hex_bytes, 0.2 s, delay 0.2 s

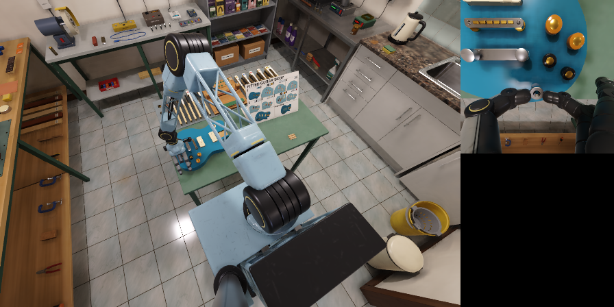R -320 1038 562, 1 100 -2, 40 -2 -92, 19, tips 0 -23 158, 30 113 166, 0 20 160, -30 113 166. Camera 1111, 0 87 49, 100 0 0

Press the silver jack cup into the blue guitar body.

7FF7FE80C800800800F88800800800800800800800800800800800800
